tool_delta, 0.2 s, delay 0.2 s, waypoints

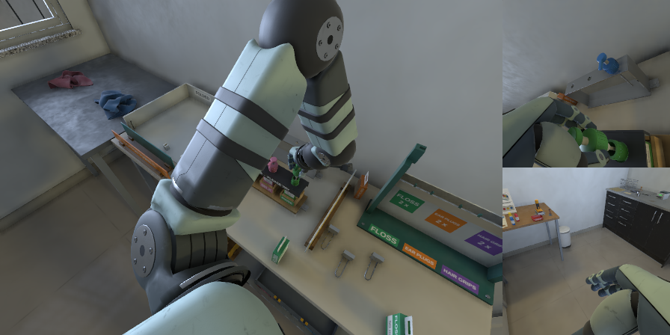R 549 192 -175, 68 73 12, -6 21 -97, 81, tips 13 -10 103, 18 89 104, 3 90 105, -11 90 102. L 145 530 433, -3 100 0, 9 0 -100, 24, tips 14 -21 104, 18 -57 106, 3 -57 106, -10 -51 102. Base. Head 58 50. Camera 1516, 0 77 64, 100 0 0

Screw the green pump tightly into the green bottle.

R500500500 L500501508500500500485t501485496i499508498m501507497r500500500 B500500500
